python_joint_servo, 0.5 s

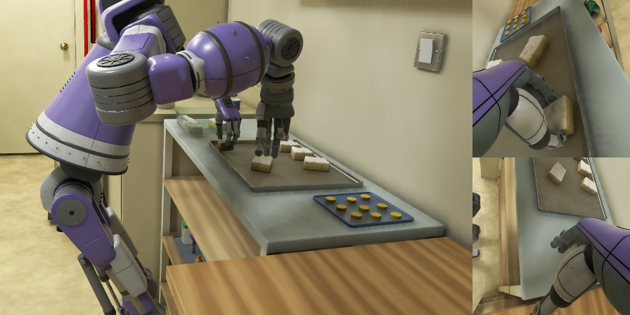R joints 140 119 -108 133 99 -89 -37, 236 -382 178, -15 -21 -97, 56 79 -26, 96, tips 15 -12 123, 23 106 124, 6 106 125, -10 40 66. L joints 31 68 -30 120 87 -57 -44, 352 212 34, 0 0 -100, -26 97 0, 39, tips 15 -19 124, 23 -74 126, 6 -73 125, -10 -41 63. Torso joints 477. Base. Camera -140 -1239 441, 33 90 -29, 94 -32 7
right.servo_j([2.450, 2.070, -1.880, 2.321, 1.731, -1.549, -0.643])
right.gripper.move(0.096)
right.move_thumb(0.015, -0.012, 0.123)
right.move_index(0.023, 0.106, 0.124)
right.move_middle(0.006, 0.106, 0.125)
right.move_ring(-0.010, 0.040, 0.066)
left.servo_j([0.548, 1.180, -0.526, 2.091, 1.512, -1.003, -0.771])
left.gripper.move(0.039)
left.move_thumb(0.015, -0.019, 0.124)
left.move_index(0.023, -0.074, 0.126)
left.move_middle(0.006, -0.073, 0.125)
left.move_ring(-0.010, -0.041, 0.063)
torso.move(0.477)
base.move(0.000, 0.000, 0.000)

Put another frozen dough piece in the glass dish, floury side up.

right.move_middle(0.005, 0.106, 0.125)
left.servo_j([0.578, 1.207, -0.501, 2.125, 1.548, -1.038, -0.740])
left.gripper.move(0.024)
left.move_thumb(0.016, -0.033, 0.122)
left.move_index(0.023, -0.066, 0.124)
left.move_middle(0.006, -0.066, 0.123)
left.move_ring(-0.010, -0.041, 0.058)
